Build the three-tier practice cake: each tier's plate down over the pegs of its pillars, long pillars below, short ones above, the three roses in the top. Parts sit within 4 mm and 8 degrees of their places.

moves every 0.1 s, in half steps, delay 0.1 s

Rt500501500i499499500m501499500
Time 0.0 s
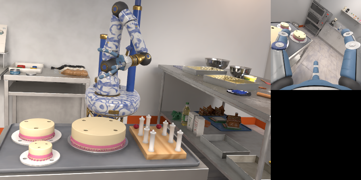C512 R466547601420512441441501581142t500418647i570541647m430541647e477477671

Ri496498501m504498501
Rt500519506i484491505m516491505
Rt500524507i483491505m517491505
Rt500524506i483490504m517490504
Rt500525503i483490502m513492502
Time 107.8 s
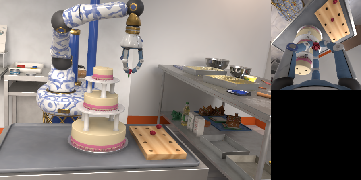C512 R493539541500600499555500416019t500483645i515509646m485508646e420499566

R437438433500524500500t500514493i482488489m519490489e486478514
R439444433500528500500e495478517
R442454436498528502500e502490510
R456484452498518502500
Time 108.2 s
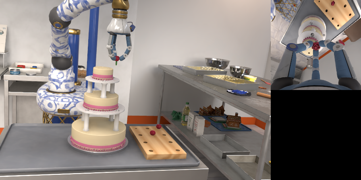C512 R479526527500600500537500407019t500483645i515509646m485508646e418496569

R471512470
R486514486
hold
R502500500
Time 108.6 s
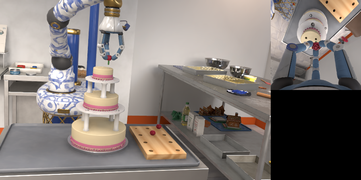C512 R475528523500600500534500406019t500483645i515509646m485508646e416496568

hold
R500502500
R500510500502500500500
R500516502502500498500
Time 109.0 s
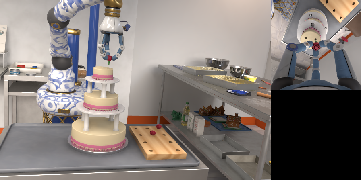C512 R475528523499600500534500406019t500483645i515509646m485508646e416496568

R500516502
R498510502
R500510500502500500500
R500510500
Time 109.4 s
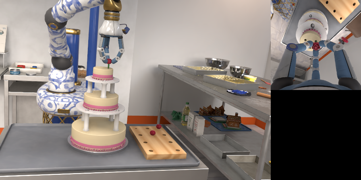C512 R475531523500600501534500406019t500483645i515509646m485508646e414497567

hold
R500500500i483488489m518491490
hold
hold
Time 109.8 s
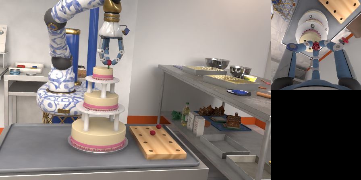C512 R475533523500600501534501406019t500483645i516509646m485508646e413498566

R498506500
R498510502
R498512502
R500512502
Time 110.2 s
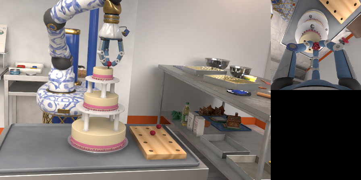C512 R475534523500600501534501406019t500483645i516509646m485508646e412498566

R500508500
R500506500
hold
hold
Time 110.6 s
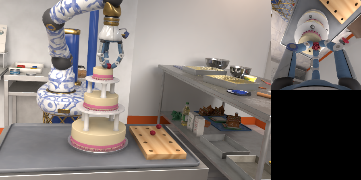C512 R475536523500600501534501406019t500483645i516509646m485508646e411498566

hold
Rt500507497i491493495m509495496
Rt500501500i499500500m501500500
Rt500499500i501500500m499500500
Rt500499500i501501500m499501500
Rt500498499i501501499m499501499
